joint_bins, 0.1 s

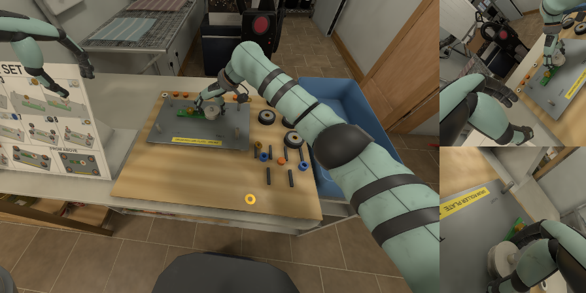R joints 87 11 -40 50 104 -86 -21, 605 103 52, 5 2 -100, 0 100 2, 63, tips 13 1 105, 18 77 105, 3 77 106. L joints 73 112 -24 127 131 -89 65, 418 298 281, 0 0 -100, -98 17 0, 42, tips 12 -12 104, 17 -66 105, 3 -67 105. Torso joints 164. Base. Head 7 42. Camera 194 13 446, 56 9 -82, 12 -99 -3

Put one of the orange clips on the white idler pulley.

129 128 128 128 129 127 129 200 128 128 128 128 128 128 128 128 128 128 128 128 128 128 128 128 134 128 128 128 128 128 128 128 128 128 128 128 128 128 128 128
